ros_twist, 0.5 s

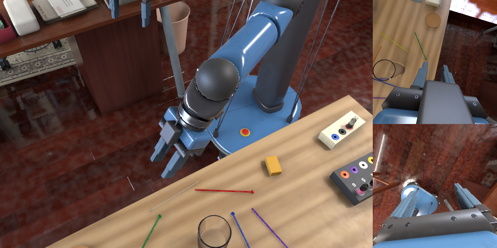R 522 24 947, 13 12 -98, 71 -70 1, 94. L 592 539 941, 53 10 -84, 20 -98 0, 36. Camera 667 867 1532, -21 -56 -80, -93 36 0

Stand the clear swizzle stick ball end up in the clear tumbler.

right_twist: {linear: {x: 0.000, y: 0.000, z: 0.000}, angular: {x: 0.00, y: 0.00, z: 0.00}}
right_gripper: {position: 0.094}
left_twist: {linear: {x: 0.045, y: 0.027, z: -0.044}, angular: {x: 0.01, y: -0.05, z: 0.02}}
left_gripper: {position: 0.036}
